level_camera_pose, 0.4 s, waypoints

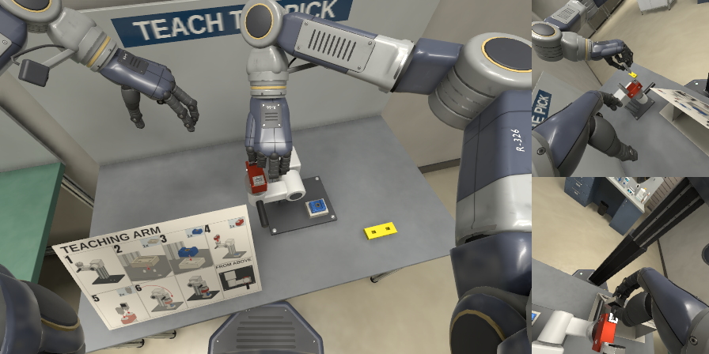R 20 400 284, -2 100 -1, 6 0 -100, 9, tips 15 32 124, 24 57 125, 6 56 126, -10 43 56, -22 42 51. L -199 356 358, 0 100 0, -100 0 0, 87, tips 15 4 125, 24 -97 126, 6 -98 125, -10 -40 66, -21 -39 60. Base. Head 0 57. Camera 790, 0 84 54, 100 0 0
R505600321498600499506500400009t500500500i500500500m500500500r500500500l500500500 L450589339500600500400500500087t500500500i500500500m500500500r500500500l500500500 B500500500 E500500

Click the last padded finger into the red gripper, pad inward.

R496602323497600499524500403000t502518494i498491497m499491496l501500500 Li500501500r500500499l500500499 E500499
